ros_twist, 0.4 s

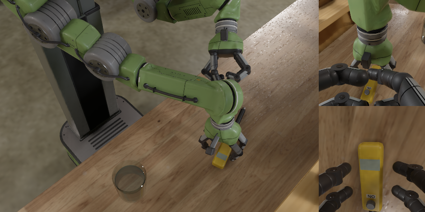R 664 40 46, 13 12 -98, -93 -32 -16, 54, tips 18 -34 147, 18 35 147, -18 35 147, -18 -35 147. L 583 100 207, 60 -62 -50, -78 -58 -23, 0, tips 0 0 147, 18 -11 108, -18 -11 108, -18 11 108. Camera 839 -380 859, -42 39 -82, 68 73 0

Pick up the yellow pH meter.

right_twist: {linear: {x: 0.009, y: 0.007, z: -0.062}, angular: {x: 0.00, y: 0.00, z: 0.00}}
right_gripper: {position: 0.049}
right_thumb: {thumb_x: 0.000, thumb_y: -0.003, thumb_z: 0.003}
right_index: {index_x: 0.000, index_y: 0.003, index_z: 0.003}
right_middle: {middle_x: 0.000, middle_y: 0.003, middle_z: 0.003}
right_ring: {ring_x: 0.000, ring_y: -0.003, ring_z: 0.003}
left_twist: {linear: {x: 0.000, y: 0.000, z: 0.000}, angular: {x: 0.00, y: 0.00, z: 0.00}}
left_gripper: {position: 0.000}
left_thumb: {thumb_x: 0.000, thumb_y: 0.000, thumb_z: 0.000}
left_index: {index_x: 0.000, index_y: 0.000, index_z: 0.000}
left_middle: {middle_x: 0.000, middle_y: 0.000, middle_z: 0.000}
left_ring: {ring_x: 0.000, ring_y: 0.000, ring_z: 0.000}
